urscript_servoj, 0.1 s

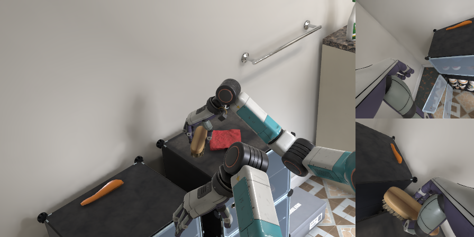R joints 47 50 15 79 -137 93 168, 555 -583 104, 5 -1 -100, 99 -13 5, 40, tips 15 15 122, 21 70 124, 4 71 123, -12 71 120, -27 74 108. L joints 118 20 -81 101 77 -96 79, 519 -33 249, 0 0 -100, -100 0 0, 93, tips 15 10 122, 21 -103 119, 4 -105 123, -13 -106 119, -28 -102 98. Torso joints 321. Camera 448 760 1057, 10 -84 -54, -99 -6 -10
servoj([0.8218, 0.8722, 0.2541, 1.3792, -2.3914, 1.6266, 2.9251]) # right
rq_move(144) # right
set_thumb([0.015, 0.015, 0.122]) # right
set_index([0.021, 0.070, 0.124]) # right
set_middle([0.004, 0.071, 0.123]) # right
set_ring([-0.012, 0.071, 0.120]) # right
set_little([-0.027, 0.074, 0.108]) # right
servoj([2.0587, 0.3539, -1.4164, 1.7703, 1.3365, -1.6762, 1.3846]) # left
rq_move(0) # left
set_thumb([0.015, 0.010, 0.122]) # left
set_index([0.021, -0.103, 0.119]) # left
set_middle([0.004, -0.105, 0.123]) # left
set_ring([-0.013, -0.106, 0.119]) # left
set_little([-0.028, -0.102, 0.098]) # left
set_torso([0.321])

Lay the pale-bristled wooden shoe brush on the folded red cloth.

servoj([0.7593, 0.9244, 0.3251, 1.3734, -2.4356, 1.6134, 2.9977]) # right
rq_move(184) # right
set_thumb([0.017, 0.039, 0.116]) # right
set_index([0.020, 0.054, 0.119]) # right
set_middle([0.004, 0.064, 0.122]) # right
set_ring([-0.012, 0.069, 0.118]) # right
set_little([-0.027, 0.073, 0.108]) # right
servoj([2.0583, 0.3525, -1.4166, 1.7689, 1.3358, -1.6754, 1.3833]) # left
